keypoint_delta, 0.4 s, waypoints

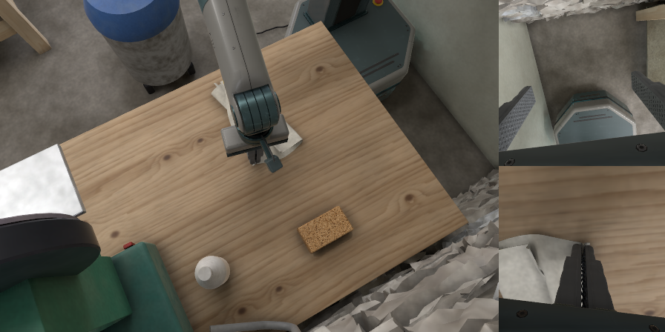R -1 752 246, -1 100 0, -97 -1 -26, 3. L 737 525 369, 0 100 0, -88 0 -47, 128. Camera 765, -2 96 29, 100 2 0

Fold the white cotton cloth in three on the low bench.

R505491500505500505497501501 L500500500500500499500500499
